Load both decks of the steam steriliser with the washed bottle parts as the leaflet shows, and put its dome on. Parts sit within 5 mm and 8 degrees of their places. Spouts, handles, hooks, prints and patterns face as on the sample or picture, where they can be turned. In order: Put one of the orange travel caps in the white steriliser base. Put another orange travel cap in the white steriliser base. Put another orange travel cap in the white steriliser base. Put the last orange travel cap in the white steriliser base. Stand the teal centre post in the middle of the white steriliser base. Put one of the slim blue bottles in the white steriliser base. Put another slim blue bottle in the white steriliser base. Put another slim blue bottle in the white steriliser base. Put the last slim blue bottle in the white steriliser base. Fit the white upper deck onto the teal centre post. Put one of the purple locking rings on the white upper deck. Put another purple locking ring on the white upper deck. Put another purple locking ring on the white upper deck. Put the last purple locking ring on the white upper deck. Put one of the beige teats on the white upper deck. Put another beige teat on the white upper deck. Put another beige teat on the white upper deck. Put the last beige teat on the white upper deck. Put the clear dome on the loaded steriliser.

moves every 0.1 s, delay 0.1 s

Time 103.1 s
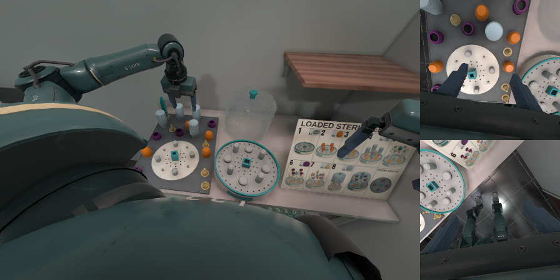C549 R585561284500600500580500440110e621519222 L475585368504599514597500475068e406542327 E536549

R528500479 L514523488497518500500
R525500481 L514522488497517501500
R519500486 L514522487497517501500
R512500491 L513522487497517501500
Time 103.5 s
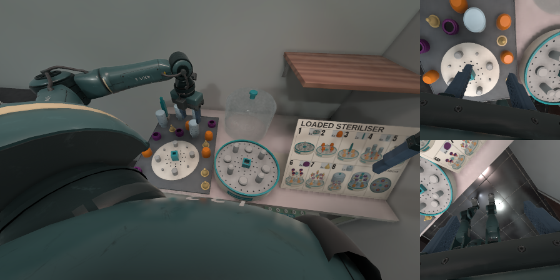C549 R597561275500600500580501440110e625523208 L481595363505600509587500450060e409545329 E536549

R505500496 L513522488497516502500
L513522488497516502500
L513522488497517502500
L512523488498517502500
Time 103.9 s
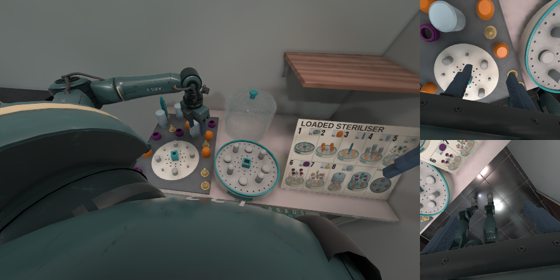C549 R599561273500600500580500440110e625523205 L487605358503600503571500430060e414549331 E536549

L512528488498515502500
L513532488498512502500e514510506
L509527492499507501500e511508504
L505519497
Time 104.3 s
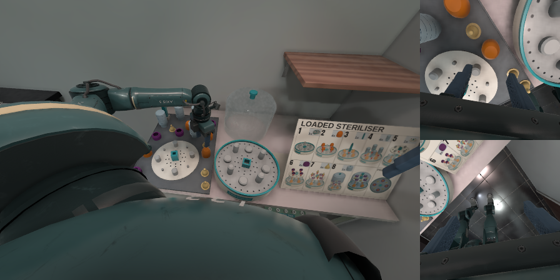C549 R598561273500600500580500440110e625523205 L492618353500600500555500417060e420554334 E536549

L501510499
hold
hold
hold
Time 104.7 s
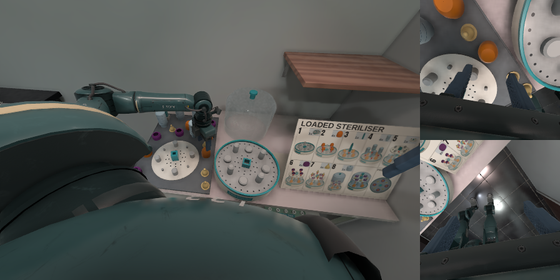C549 R598561273500600500580500440110e625523205 L493621352500600500555500416060e421556334 E536549

hold
hold
R501500501
hold
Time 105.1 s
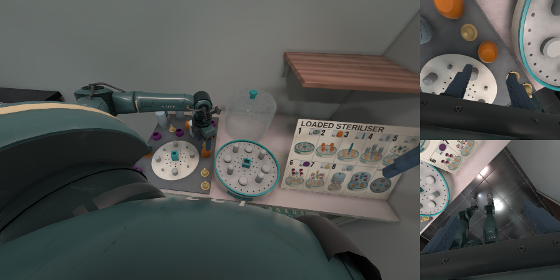C549 R599561273500600500580500440110e625523205 L493621352500600500555500416060e421556334 E536549

hold
hold
L503505505
L506510510
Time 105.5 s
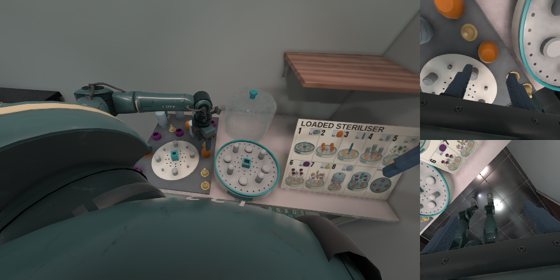C549 R599561273500600500580500440110e625523205 L493621353500600500555500416060e421556334 E536549

L506516509
L503518505501500499500
L501512502
hold
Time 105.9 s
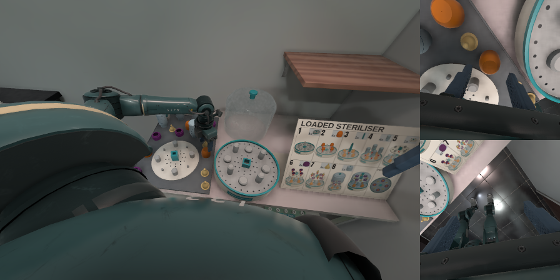C549 R599561273500600500580500440110e625523205 L495628356501600500555500416060e424559335 E536549

hold
hold
hold
L500505500
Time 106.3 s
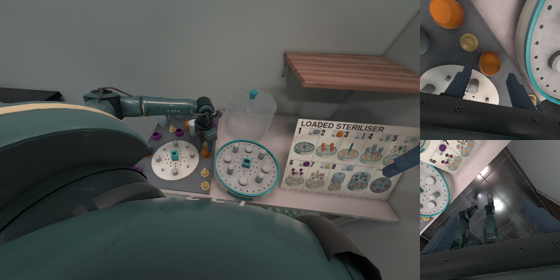C549 R599561273500600500580500440110e625523205 L495628356501600501555500416060e424560335 E536549

L500512500500500501500
L500519499
L500522500
L500519500
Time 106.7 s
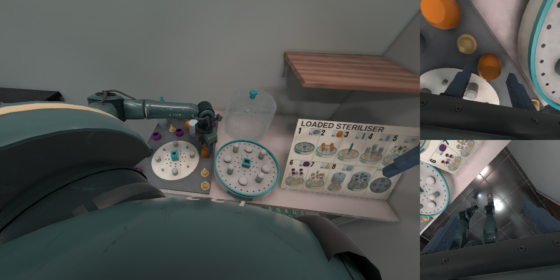C549 R599561273500600500580500440110e625523205 L495634356500600501555501416060e425562335 E536549

L500513500
L500507500
hold
hold
